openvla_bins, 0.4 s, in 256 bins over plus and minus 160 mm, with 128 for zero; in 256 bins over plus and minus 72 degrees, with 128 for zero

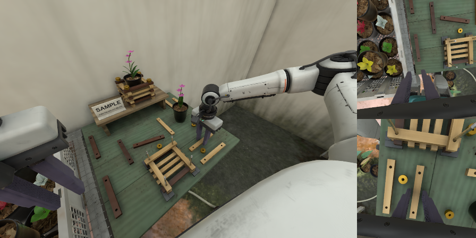R 116 104 596, 1 73 68, -64 -52 57, 32. L -213 141 225, 0 74 68, 77 -43 47, 28. Base. Camera 1305, 0 -73 -68

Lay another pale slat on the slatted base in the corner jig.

128 133 132 128 128 128 0 128 128 128 128 128 128 56 128 128 128
